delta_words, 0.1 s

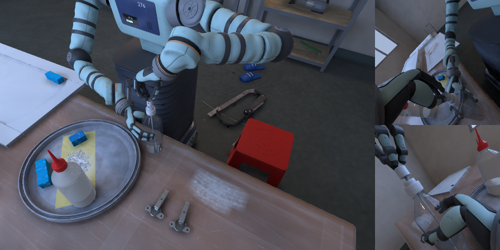R -84 561 461, 96 22 -18, -18 1 -98, 56, tips 13 4 105, 18 72 105, 4 73 105. L -86 425 463, -1 100 0, 97 1 -24, 4, tips 12 -31 104, 20 -48 105, 5 -48 105. Camera 679, 4 76 65, 100 -5 0

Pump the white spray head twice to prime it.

R right 0 close 15t500520499i499485498m500492499 L right 1 down 9 away 1 tipaway 0 open 1t500500500i500500500m500500500
